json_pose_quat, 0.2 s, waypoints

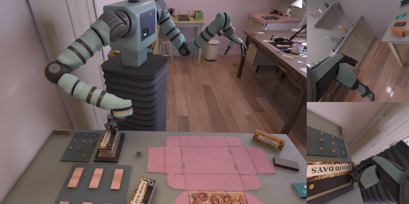R 70 -427 899, 0 0 -100, -86 51 0, 15, tips 12 26 104, 20 54 105, 5 52 105. L 526 183 1116, 0 0 -100, -100 0 0, 81, tips 13 10 103, 18 -89 104, 3 -90 105. Base. Camera 526 -971 1519, -34 75 -57, 92 40 -3
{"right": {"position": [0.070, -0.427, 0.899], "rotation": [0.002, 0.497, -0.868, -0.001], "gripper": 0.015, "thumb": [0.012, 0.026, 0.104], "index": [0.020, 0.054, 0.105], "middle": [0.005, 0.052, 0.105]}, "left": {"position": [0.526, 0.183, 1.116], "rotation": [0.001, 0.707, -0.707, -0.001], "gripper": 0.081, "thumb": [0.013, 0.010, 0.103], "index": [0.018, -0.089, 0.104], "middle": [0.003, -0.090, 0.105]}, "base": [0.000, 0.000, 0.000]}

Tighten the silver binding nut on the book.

{"right": {"position": [0.069, -0.427, 0.899], "rotation": [-0.002, 0.281, -0.960, 0.001], "gripper": 0.000, "thumb": [0.015, 0.037, 0.100], "index": [0.019, 0.047, 0.103], "middle": [0.005, 0.047, 0.103]}, "left": {"position": [0.525, 0.183, 1.116]}}
